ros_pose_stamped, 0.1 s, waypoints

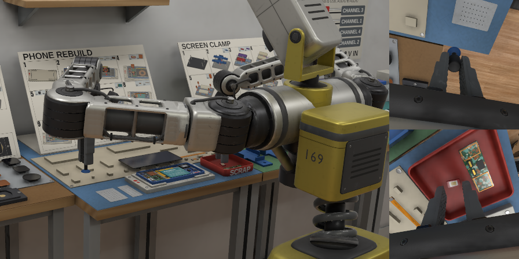R 411 -117 27, 0 -1 -100, -95 31 0, 25. L 422 307 94, 0 0 -100, -100 4 0, 16. Base. Camera -825 1048 602, 73 -62 -28, -64 -77 6
right_pose: {position: {x: 0.4111, y: -0.1167, z: 0.0265}, orientation: {x: 0.587, y: -0.810, z: 0.002, w: 0.002}}
right_gripper: {position: 0.0249}
left_pose: {position: {x: 0.4223, y: 0.3074, z: 0.0941}, orientation: {x: -0.691, y: 0.723, z: -0.002, w: 0.001}}
left_gripper: {position: 0.0165}
base: {forward: 0.0000, left: 0.0000, turn_left: 0.000}

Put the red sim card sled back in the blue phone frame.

right_pose: {position: {x: 0.4114, y: -0.1180, z: 0.0206}, orientation: {x: 0.588, y: -0.809, z: 0.005, w: 0.004}}
left_pose: {position: {x: 0.4225, y: 0.3071, z: 0.0944}, orientation: {x: -0.694, y: 0.720, z: -0.001, w: -0.001}}
left_gripper: {position: 0.0000}
base: {forward: -0.0005, left: 0.0000, turn_left: 0.000}
